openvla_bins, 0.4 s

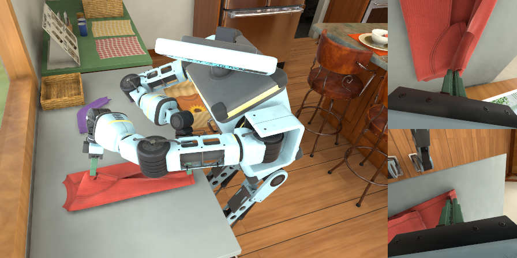R -21 168 1175, 12 97 19, 31 15 -94, 4. L -375 158 1089, -20 95 25, 32 30 -90, 4. Base. Camera 1741, 5 -75 -65

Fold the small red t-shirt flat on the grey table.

126 128 136 115 131 124 3 120 131 156 118 128 131 1 128 128 128
